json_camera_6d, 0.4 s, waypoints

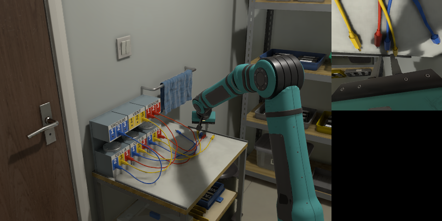R 190 88 1691, 8 56 82, -99 -3 11, 20. Base. Camera 769, -2 -92 -39
{"arm": {"position": [0.190, 0.088, 1.691], "rotation": [-0.085, 0.827, -0.556, -0.993, -0.025, 0.114], "gripper": 0.020}, "base": [0.000, 0.000, 0.000]}

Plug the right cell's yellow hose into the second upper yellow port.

{"arm": {"position": [0.184, 0.091, 1.693], "rotation": [-0.086, 0.827, -0.556, -0.993, -0.026, 0.115], "gripper": 0.020}, "base": [0.000, 0.000, 0.000]}
